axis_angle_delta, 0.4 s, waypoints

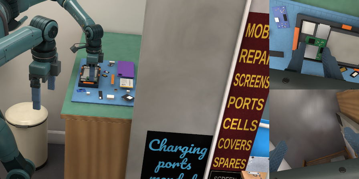R 362 -206 262, 0 0 -100, 0 100 0, 110. L 371 364 44, 0 0 -100, -17 99 0, 32. Base. Camera 729 -1192 880, -9 87 -48, 98 16 10

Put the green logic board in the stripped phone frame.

right position: 0.0 0.0 0.0
left position: 0.1 0.1 -0.9; rotation: -0.18 0.80 0.58 0.9; gripper: 2.6
base: 0.0 0.0 0.0
